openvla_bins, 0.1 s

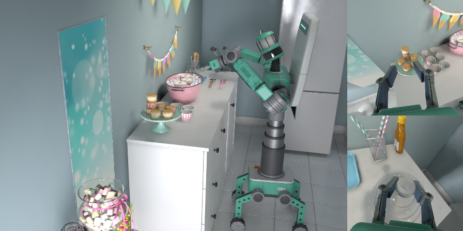R 432 -492 3663, -51 31 81, 78 -23 58, 33. L 151 -262 2311, -81 27 52, 43 -33 84, 41. Base. Camera 1016, 0 -93 -36

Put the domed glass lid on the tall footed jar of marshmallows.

126 120 115 128 123 126 0 128 128 128 128 128 128 89 128 128 128
